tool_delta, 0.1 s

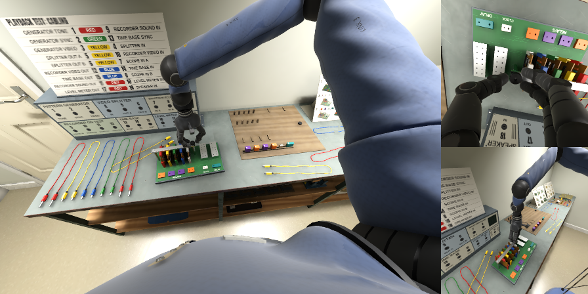R -143 573 484, 0 100 0, -95 1 -32, 23, tips 0 -23 176, 15 23 179, -15 23 179. Base. Head -7 52. Camera 712, 0 79 62, 100 0 0

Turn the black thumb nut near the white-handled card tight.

R499500500500500451501t500499500i500500500m500501500 B500500500
